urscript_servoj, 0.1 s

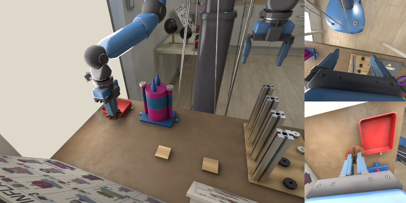R joints 17 6 76 0 -82 -107, 448 -330 66, 0 0 -100, -100 1 0, 15. L joints -19 -35 137 0 -102 19, 213 171 215, 0 0 -100, 0 100 0, 94. Torso joints 824. Base. Camera 830 22 462, -73 -33 -60, -36 93 -8
servoj([0.3028, 0.1073, 1.3216, 0.0027, -1.4263, -1.8651]) # right
rq_move(214) # right
servoj([-0.3244, -0.6141, 2.3906, 0.0001, -1.7771, 0.3245]) # left
rq_move(0) # left
set_torso([0.824])
set_base([0.000, 0.000, 0.0000])

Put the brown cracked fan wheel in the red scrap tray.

servoj([0.4054, 0.0131, 1.4418, 0.0015, -1.4558, -1.9679]) # right
rq_move(222) # right
servoj([-0.3236, -0.6127, 2.3899, 0.0001, -1.7778, 0.3237]) # left
set_base([0.000, 0.000, 0.0001])
